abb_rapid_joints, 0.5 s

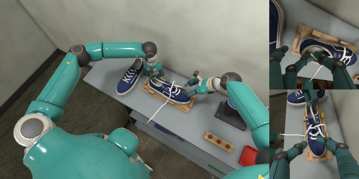R joints 91 53 -92 77 133 -54 30, 539 -100 934, -3 57 -82, 99 -7 -8, 34, tips 0 -25 145, 12 14 146, -12 37 146. L joints 88 39 -81 74 -87 71 -20, 547 82 887, 4 -14 -99, 31 -94 15, 30, tips 0 7 144, 12 -72 146, -12 -7 146. Torso joints 484. Base. Camera 144 -131 1693, 31 31 -90, 54 -84 -10
T_ROB_R: MoveAbsJ [91.2,53.5,-91.9,76.7,133.3,-54.4,30.0], vmax, fine, tool0;
T_ROB_R: g_MoveTo 34.2;
T_ROB_R: Set_thumb [0.0,-25.4,145.3];
T_ROB_R: Set_index [11.5,14.2,146.5];
T_ROB_R: Set_middle [-11.5,37.4,146.5];
T_ROB_L: MoveAbsJ [87.7,39.5,-80.9,74.4,-86.7,71.1,-20.0], vmax, fine, tool0;
T_ROB_L: g_MoveTo 29.6;
T_ROB_L: Set_thumb [0.0,7.3,144.4];
T_ROB_L: Set_index [11.5,-72.3,146.2];
T_ROB_L: Set_middle [-11.5,-6.5,145.7];
Set_torso [484.1];
Set_base [0.0,0.0,0.0];

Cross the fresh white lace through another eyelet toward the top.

T_ROB_R: MoveAbsJ [89.2,55.8,-89.9,79.4,134.0,-52.2,28.1], vmax, fine, tool0;
T_ROB_R: g_MoveTo 34.1;
T_ROB_R: Set_thumb [0.0,-24.8,144.9];
T_ROB_R: Set_index [11.5,14.1,146.6];
T_ROB_R: Set_middle [-11.5,38.0,146.5];
T_ROB_L: MoveAbsJ [88.6,41.1,-80.3,75.5,-85.7,72.4,-20.4], vmax, fine, tool0;
T_ROB_L: g_MoveTo 29.1;
T_ROB_L: Set_thumb [0.0,6.5,144.4];
T_ROB_L: Set_index [11.5,-72.5,146.1];
T_ROB_L: Set_middle [-11.5,-5.8,145.4];
